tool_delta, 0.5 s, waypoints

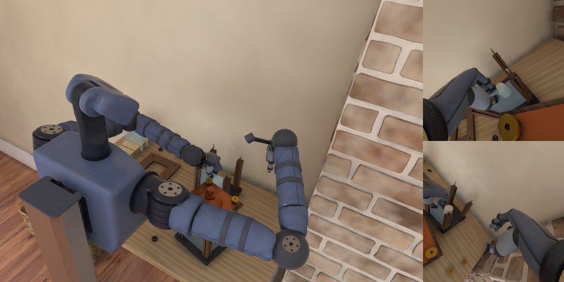R 262 790 921, 1 100 6, 19 -6 98, 38, tips 15 21 124, 24 73 126, 6 74 126, -10 40 66, -21 39 59. L 75 972 1043, 10 99 8, -53 12 -84, 1, tips 14 -38 124, 19 -55 126, 4 -54 124, -10 -43 56, -21 -38 54. Base. Camera 1994, 4 61 79, 100 -7 0

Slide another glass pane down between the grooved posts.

R500500500500500500501t500500500r500500500l501500499 L500500501500500500515t501507501i502493500m501491501r500502506l500499504 B500500500
